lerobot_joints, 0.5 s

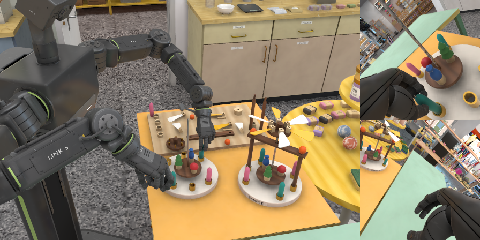R joints 114 75 -97 129 78 -73 48, 454 -251 334, 0 0 -100, 99 17 0, 30, tips 12 18 104, 20 61 105, 6 60 105, -8 34 55, -18 33 50. L joints 80 65 -106 102 107 -34 -43, 474 227 88, 0 -2 -100, -41 91 -2, 9, tips 11 -29 104, 21 -52 105, 5 -50 105, -9 -36 47, -18 -35 43. Torso joints 781. Base. Camera 668 -802 909, -22 80 -56, 97 26 -1
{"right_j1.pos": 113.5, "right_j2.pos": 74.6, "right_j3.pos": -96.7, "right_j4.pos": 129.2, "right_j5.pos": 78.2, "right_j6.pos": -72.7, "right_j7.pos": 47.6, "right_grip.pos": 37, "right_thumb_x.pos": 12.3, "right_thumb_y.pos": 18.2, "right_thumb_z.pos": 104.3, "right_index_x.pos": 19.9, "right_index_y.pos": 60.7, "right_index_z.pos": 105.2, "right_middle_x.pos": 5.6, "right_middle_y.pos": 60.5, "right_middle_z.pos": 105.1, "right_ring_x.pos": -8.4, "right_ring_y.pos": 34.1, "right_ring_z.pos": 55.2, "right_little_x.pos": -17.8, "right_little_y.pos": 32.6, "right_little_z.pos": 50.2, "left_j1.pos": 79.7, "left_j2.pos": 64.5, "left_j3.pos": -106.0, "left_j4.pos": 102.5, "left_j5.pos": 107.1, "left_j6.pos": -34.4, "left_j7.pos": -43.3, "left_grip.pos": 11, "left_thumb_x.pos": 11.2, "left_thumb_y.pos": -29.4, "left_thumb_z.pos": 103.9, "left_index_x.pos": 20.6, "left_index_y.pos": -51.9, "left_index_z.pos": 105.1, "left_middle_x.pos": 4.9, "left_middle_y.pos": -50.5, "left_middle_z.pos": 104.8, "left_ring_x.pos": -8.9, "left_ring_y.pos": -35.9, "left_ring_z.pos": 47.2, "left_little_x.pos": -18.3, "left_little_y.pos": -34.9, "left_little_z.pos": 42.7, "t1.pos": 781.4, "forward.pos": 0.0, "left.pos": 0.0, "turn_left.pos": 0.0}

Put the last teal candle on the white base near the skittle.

{"right_j1.pos": 113.4, "right_j2.pos": 74.4, "right_j3.pos": -96.7, "right_j4.pos": 128.9, "right_j5.pos": 78.1, "right_j6.pos": -72.7, "right_j7.pos": 47.6, "right_grip.pos": 37, "right_thumb_x.pos": 12.4, "right_thumb_y.pos": 18.0, "right_thumb_z.pos": 104.3, "right_index_x.pos": 20.0, "right_index_y.pos": 60.2, "right_index_z.pos": 105.0, "right_middle_x.pos": 5.6, "right_middle_y.pos": 60.2, "right_middle_z.pos": 105.1, "right_ring_x.pos": -8.7, "right_ring_y.pos": 34.0, "right_ring_z.pos": 54.5, "right_little_x.pos": -17.3, "right_little_y.pos": 32.7, "right_little_z.pos": 49.6, "left_j1.pos": 77.7, "left_j2.pos": 64.0, "left_j3.pos": -105.4, "left_j4.pos": 100.6, "left_j5.pos": 109.3, "left_j6.pos": -34.1, "left_j7.pos": -46.1, "left_grip.pos": 0, "left_thumb_x.pos": 15.0, "left_thumb_y.pos": -54.7, "left_thumb_z.pos": 92.8, "left_index_x.pos": 18.0, "left_index_y.pos": -38.4, "left_index_z.pos": 100.0, "left_middle_x.pos": 4.4, "left_middle_y.pos": -37.6, "left_middle_z.pos": 98.8, "left_ring_x.pos": -9.0, "left_ring_y.pos": -36.1, "left_ring_z.pos": 47.2, "left_little_x.pos": -18.0, "left_little_y.pos": -34.9, "left_little_z.pos": 42.6, "t1.pos": 781.3, "forward.pos": -0.1, "left.pos": 0.1, "turn_left.pos": 0.0}
